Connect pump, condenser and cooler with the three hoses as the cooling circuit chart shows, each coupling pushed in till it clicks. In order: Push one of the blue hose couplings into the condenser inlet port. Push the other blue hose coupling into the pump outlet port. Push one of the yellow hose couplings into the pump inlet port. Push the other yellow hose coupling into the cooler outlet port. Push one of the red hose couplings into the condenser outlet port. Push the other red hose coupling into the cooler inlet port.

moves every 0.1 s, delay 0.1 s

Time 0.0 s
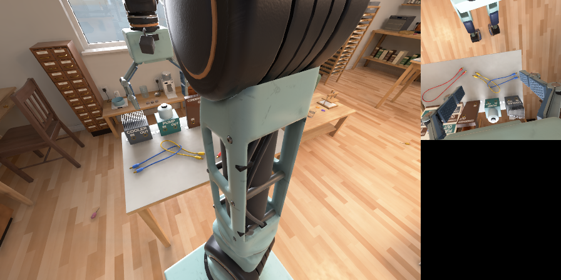C543 R463561360500600500414500448138e505503284

hold
B505499500
B518495500
B533492500
B542490500
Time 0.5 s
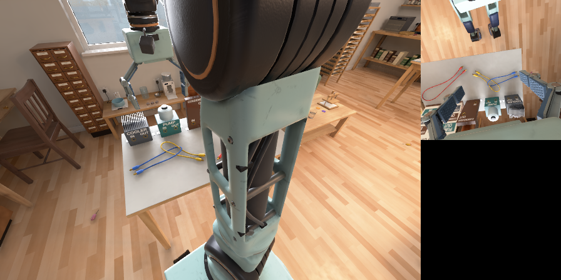C543 R463561360500600500414500448138e505503284

B541490500
B531492501
B514496501
hold
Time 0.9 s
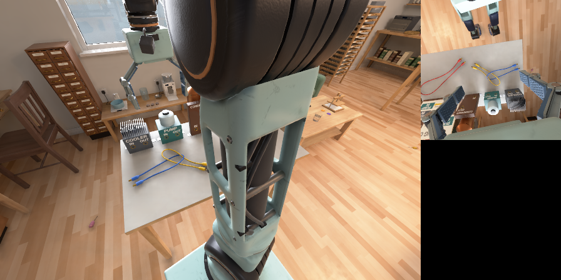C544 R463562360500600499414500448138e505503283

hold
hold
hold
hold
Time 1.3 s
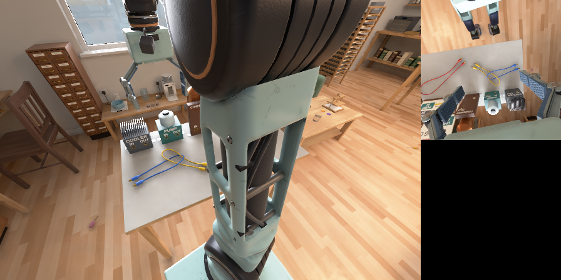C543 R463562360500600500414500448138e505503284

hold
R495509501501496500460
R489519502501492501460
R483527501501488501460
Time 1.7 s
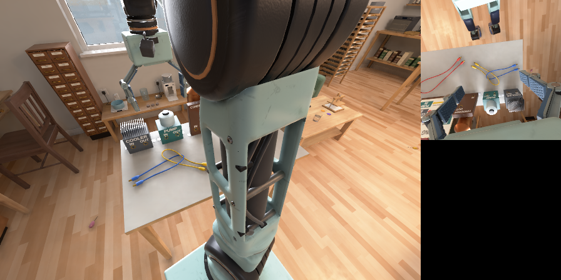C543 R460566360499600500418500443131e505503284

R480531502502485502460
R478535503503483502460
R477539503503482502460
R475540503502481503460
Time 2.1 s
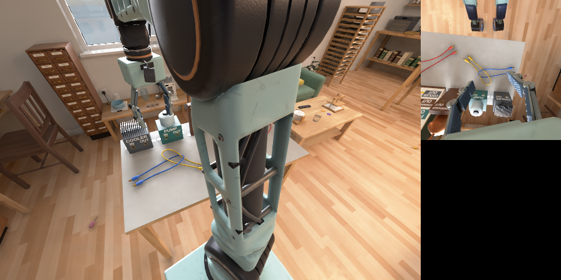C543 R451581361497600503434500425076e502504286

R475540502502481503460
R476539503502481503467
R476539502502481504500
R476539503502481504500
